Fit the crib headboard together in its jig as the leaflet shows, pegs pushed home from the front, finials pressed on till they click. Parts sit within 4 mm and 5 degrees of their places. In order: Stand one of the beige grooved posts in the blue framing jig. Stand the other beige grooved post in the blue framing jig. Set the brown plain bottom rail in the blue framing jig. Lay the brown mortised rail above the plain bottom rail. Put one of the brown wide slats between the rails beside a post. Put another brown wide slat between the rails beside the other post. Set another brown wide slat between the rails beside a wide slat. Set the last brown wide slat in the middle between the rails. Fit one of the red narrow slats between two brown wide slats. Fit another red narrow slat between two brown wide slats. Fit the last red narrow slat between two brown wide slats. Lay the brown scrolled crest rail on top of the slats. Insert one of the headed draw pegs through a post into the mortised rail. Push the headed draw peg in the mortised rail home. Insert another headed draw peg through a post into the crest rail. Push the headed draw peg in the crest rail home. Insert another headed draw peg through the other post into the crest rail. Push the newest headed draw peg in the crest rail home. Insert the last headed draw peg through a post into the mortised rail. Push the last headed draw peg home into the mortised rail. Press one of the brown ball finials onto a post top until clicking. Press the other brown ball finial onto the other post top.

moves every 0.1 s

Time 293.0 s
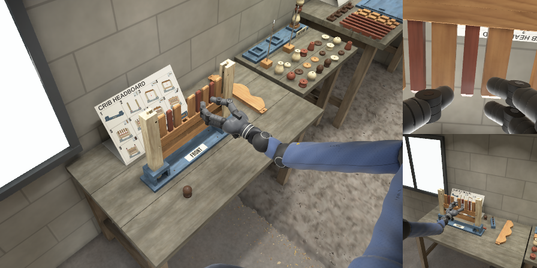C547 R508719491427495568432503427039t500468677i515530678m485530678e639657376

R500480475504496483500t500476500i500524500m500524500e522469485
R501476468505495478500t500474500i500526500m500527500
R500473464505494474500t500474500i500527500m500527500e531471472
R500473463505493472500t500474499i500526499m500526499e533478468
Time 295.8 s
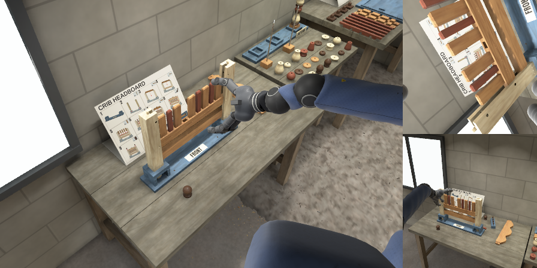C547 R513691460437557552501567426142t500417676i515581678m485581678e669626377

B509461519
B509458520
B509456522
B510454523
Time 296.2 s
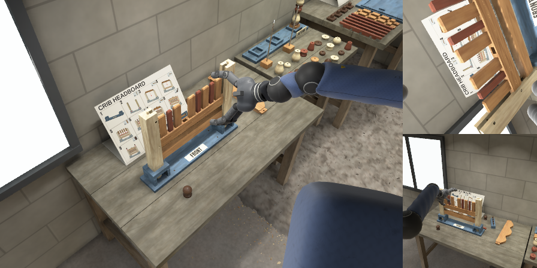C547 R514691469434557548505567426142t500417676i515581678m485581678e675626396

B511453523
B511452523
B511451524
B511451524
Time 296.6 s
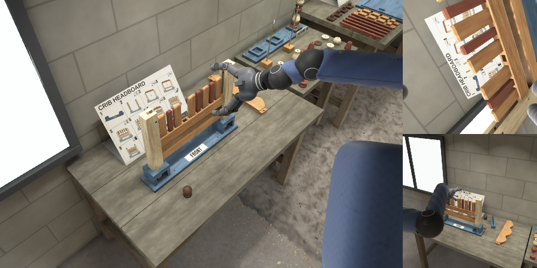C547 R515691481430557543510567427142t500417676i515581678m485581678e680626418

B511450524
B511450524
B511451524
B510452524
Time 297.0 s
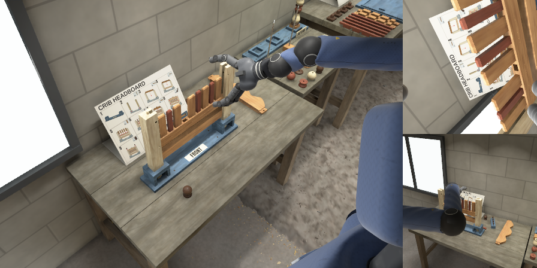C547 R515691493428557538515567428142t500417676i515581678m485581678e684626442

B510452523
B510454523
B510456521
B509458520
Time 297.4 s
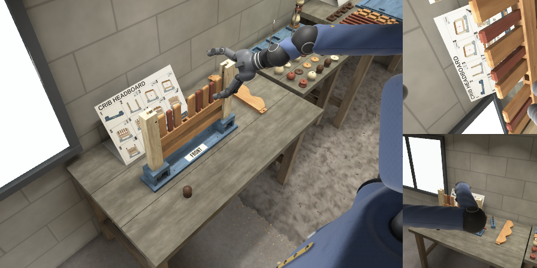C547 R514691503425557534520567429142t500417676i515581678m485581678e686626464

B509460519
B508463519
B507465517
B507468516
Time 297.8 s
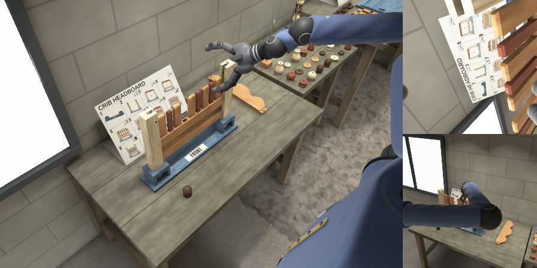C547 R513691512424557529524567430142t500417676i515581678m485581678e687626482

B506472514
B505476512
B504478510
B504482509
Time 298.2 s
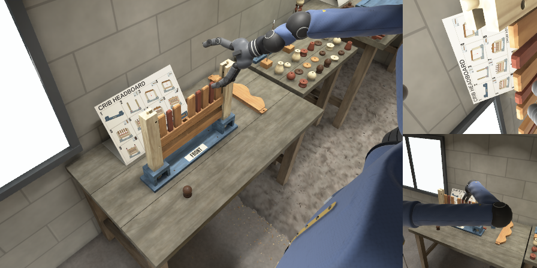C547 R511691518423557527526567431142t500417676i515581678m485581678e686626495

B503486507
B502490505
B501494503
hold
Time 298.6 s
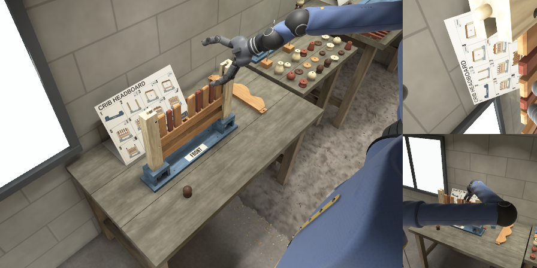C547 R511691521422557525527567431142t500417676i515581678m485581678e686626500

hold
B501499500
B501497501
B501496502
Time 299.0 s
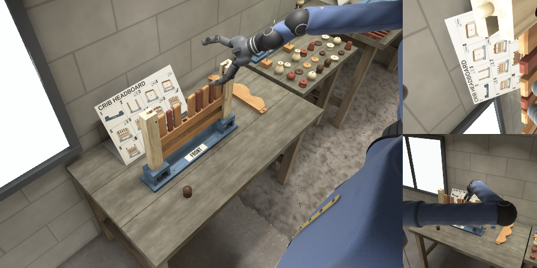C547 R511691521422557525527568432142t500417676i515581678m485581678e686626501

B501495502
B501494503
B501493503
B501493504
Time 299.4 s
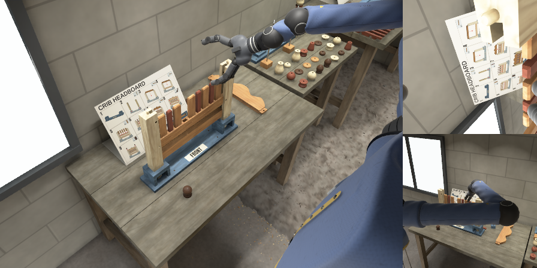C547 R511691523422557525528567432142t500417676i515581678m485581678e686626503

B502492504
B502491504
B502491504
B502490505
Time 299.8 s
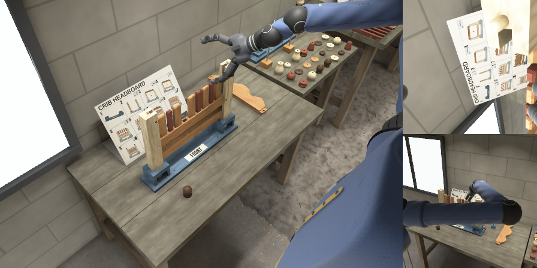C547 R510691524422557524529567432142t500417676i515581678m485581678e686626507

B502490505
B502489505
B502489506
B502489506
